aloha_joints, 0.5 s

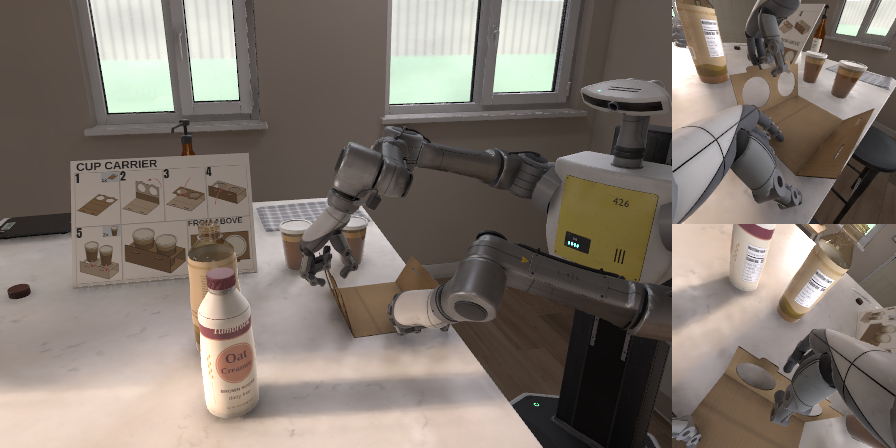R joints 97 47 -80 77 83 -85 73, 776 -187 85, -24 10 -97, 89 -37 -26, 17, tips 16 27 123, 18 74 124, 7 47 80, -11 43 72. L joints 78 35 -56 78 112 -64 15, 669 -51 19, -53 -36 -77, -62 78 7, 52, tips 11 -3 134, 17 -97 136, 7 -47 80, -11 -44 71. Torso joints 584. Base. Camera 1289 545 540, -54 -76 -35, -81 58 -1
[1.354, 0.605, -0.969, 1.361, 1.958, -1.115, 0.261, 0.51, 0.011, -0.003, 0.134, 0.017, -0.097, 0.136, 0.007, -0.047, 0.080, -0.011, -0.044, 0.071, 1.686, 0.823, -1.393, 1.351, 1.445, -1.475, 1.276, 0.17, 0.016, 0.027, 0.123, 0.018, 0.074, 0.124, 0.007, 0.047, 0.080, -0.011, 0.043, 0.072, 0.584, 0.000, 0.000, 0.000]

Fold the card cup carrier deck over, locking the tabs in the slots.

[1.360, 0.589, -0.986, 1.338, 1.957, -1.138, 0.267, 0.55, 0.011, -0.003, 0.133, 0.010, -0.105, 0.134, 0.007, -0.047, 0.080, -0.011, -0.044, 0.071, 1.677, 0.822, -1.394, 1.352, 1.441, -1.468, 1.279, 0.13, 0.017, 0.031, 0.123, 0.018, 0.071, 0.124, 0.007, 0.047, 0.080, -0.011, 0.043, 0.072, 0.584, 0.000, 0.000, 0.000]
